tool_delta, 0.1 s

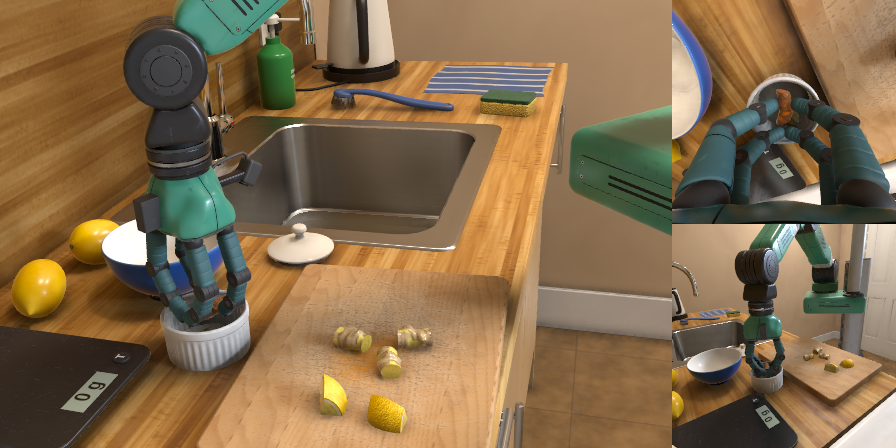R -161 405 708, 0 100 1, 72 0 -69, 13, tips 18 -14 146, 18 16 146, -18 7 144, -18 -7 144. Camera 459, -2 41 91, 100 6 0

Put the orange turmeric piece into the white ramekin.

R500499505500500500487t500507498i500492497m500498499r500502499
